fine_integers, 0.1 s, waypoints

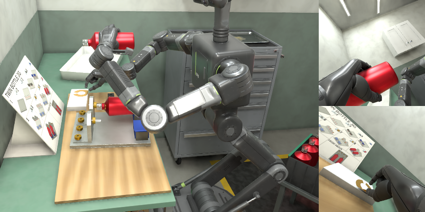R 558 -347 70, 65 -6 -76, 75 -6 65, 3, tips 15 34 125, 16 59 125, 6 44 74, -10 40 66, -22 39 60. L 425 -153 367, -35 -81 -47, 0 50 -87, 71, tips 14 -2 125, 21 -89 128, 4 -88 126, -12 -89 122, -28 -101 104. Base. Camera 554 1194 762, -21 -86 -46, -98 21 5
55770,-34654,7012,18684,17222,6398,281,1514,3380,12457,1566,5943,12540,613,4379,7440,-983,4027,6594,-2160,3892,5988,42469,-15314,36686,-2511,-24479,14108,7131,1405,-209,12550,2062,-8906,12801,415,-8774,12559,-1243,-8877,12206,-2782,-10081,10426,0,0,0

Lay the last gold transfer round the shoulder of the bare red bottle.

55432,-34648,5453,18540,17091,6530,297,1526,3334,12464,1545,6016,12548,610,4365,7494,-993,4039,6481,-2087,3892,5980,42474,-15274,36807,-2615,-24526,14170,5674,1436,-5560,11550,2074,-6860,12873,420,-6665,12136,-1205,-8480,12198,-2779,-9957,10537,1,-5,1
